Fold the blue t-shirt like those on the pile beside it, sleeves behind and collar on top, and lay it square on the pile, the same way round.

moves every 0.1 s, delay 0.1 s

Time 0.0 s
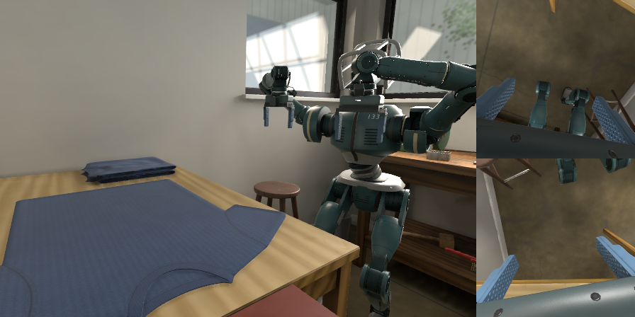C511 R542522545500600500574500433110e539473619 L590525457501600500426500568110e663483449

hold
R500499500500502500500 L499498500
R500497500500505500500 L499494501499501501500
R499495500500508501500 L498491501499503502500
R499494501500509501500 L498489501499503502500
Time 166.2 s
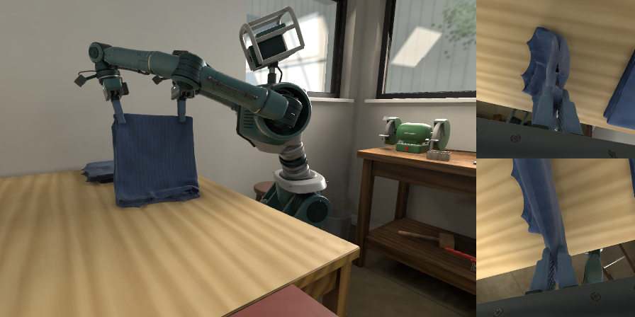C511 R450514498501599485453514587008e447475580 L407515475523597497453514587008e465476455

R501479500e500479500 L500478500e500479500
R501475500e501477500 L500474500e500477502
R500473500e501476499 L500473500e500477503
R500476500e501477500 L500476500e500478501
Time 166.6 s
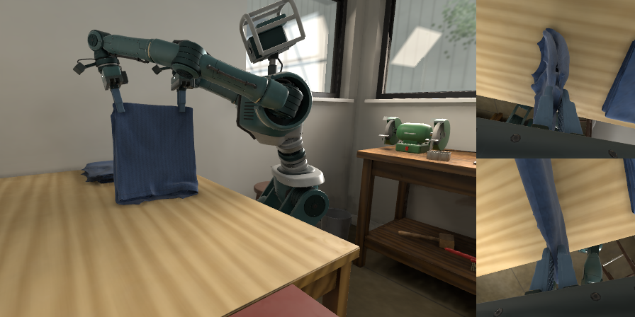C511 R450504498501599485453514587008e447465580 L407504475523597497453514587008e465466456

R500479500e500479500 L500480500e500479500
R500480500e500480500 L500481500e500479500
R500480500e500480500 L500480500e500480500
R500481500e500480500 L500480500e500481500
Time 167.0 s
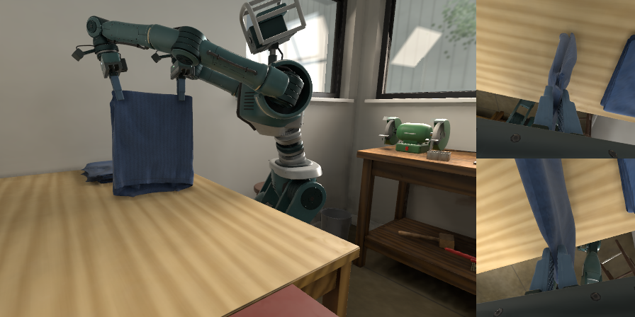C511 R450495498501599485453514587008e447456580 L407495475523597497453514587008e465457456

R500480500e500480500 L500480500e500481500
R500480500e500481500 L500481500e500480500
R500481500e499481500 L500482500e500481499
R500483500e499481501 L500483500e500481498
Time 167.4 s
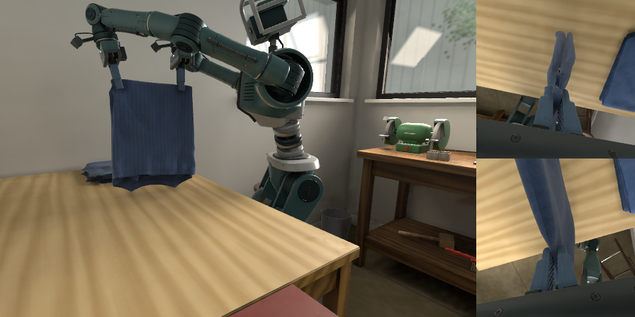C511 R450487498501599485453514587008e447448580 L407487475523597497453514587008e465449456

R501487500e499483501 L500487500e500482496
L500493500e500490497
R500498500 L500497500e500497499
Le500499501
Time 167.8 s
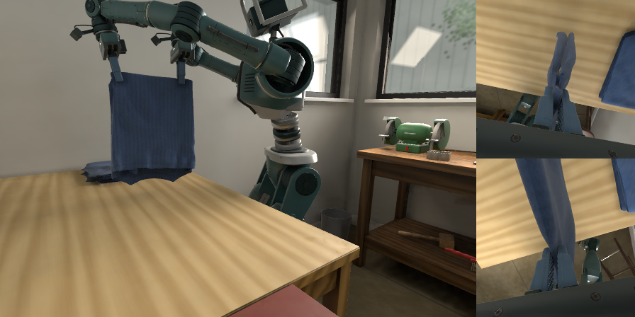C511 R450484498501599485453514587008e447444580 L407484475523597497453514587008e465445455

R500497500 L500497500
R500496501e500497500 L500496500e500497500
R500495500e500496500 L500495500e500496500
R500496500e500495500 L500496500e500496500
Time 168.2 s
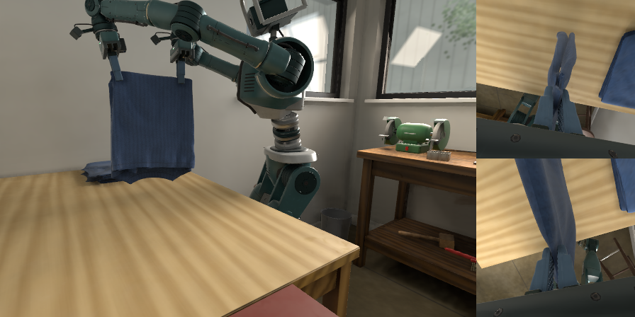C511 R450482498501599485453514587008e447442580 L407482475523597497453514587008e465443455

R500496500e500495500 L500496500e500496500
R500495500e500495500 L500495500e500495500
R500495500e500495500 L500495500e500495500
R500495500e500495500 L500495500e500495500
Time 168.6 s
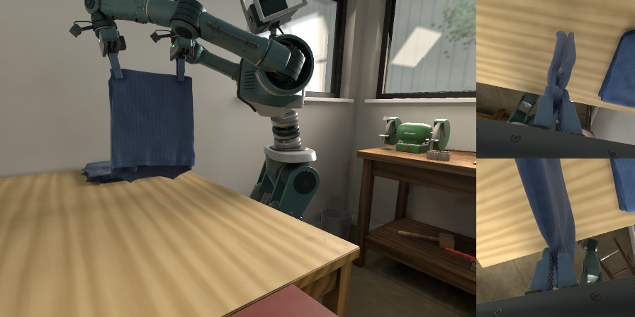C511 R450480498501599485453514587008e447441580 L407481475523597497453514587008e465442455

R500495500e500495500 L500495500e500495500
R501495500e500496500 L500495500e500496500
R501496500e500497500 L500496500e500497500
R500497500e500497500 L500497500e500497500
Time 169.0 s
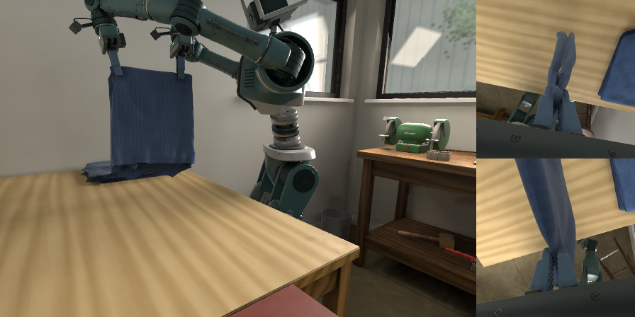C511 R450478498501599484453514587008e447439580 L407479475523597497453514587008e465440455

R500498500 L500497500e500498500
R500498500 Le500498500
hold
hold
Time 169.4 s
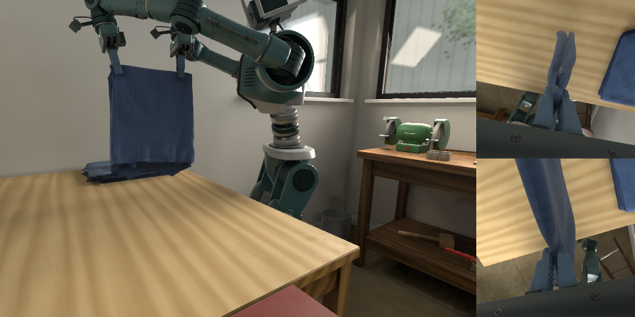C511 R450478498501599485453514587008e447438580 L407478475523597497453514587008e465439455

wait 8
R500501501 L500501500
R500506501e500506501 L500506500e500506500
R500513500e500514500 L500513500e500514500
R500518500e500519499 L500518500e500519501
